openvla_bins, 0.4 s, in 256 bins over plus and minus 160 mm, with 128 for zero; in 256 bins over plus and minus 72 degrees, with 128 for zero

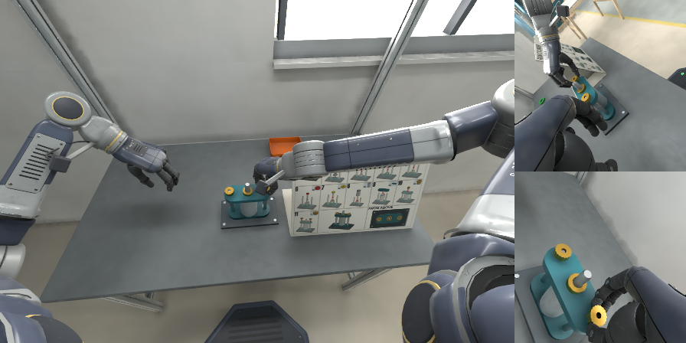R 27 50 603, 1 64 76, -60 -61 52, 20, tips 15 29 124, 24 64 125, 7 65 125, -10 42 56, -22 42 51. L -263 35 533, 0 64 77, -100 -6 5, 40, tips 15 -20 124, 23 -74 126, 6 -74 125, -10 -40 66, -21 -39 60. Base. Head -5 50. Camera 647, 0 -64 -77

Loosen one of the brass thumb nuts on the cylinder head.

128 128 128 128 101 96 13 128 128 128 128 128 128 128 128 128 128 128 128 128 128 128 128 128 128 128 128 128 105 128 128 128 128 128 128 128 128 128 128 128 128 128 128 128 128 128 128 128 128
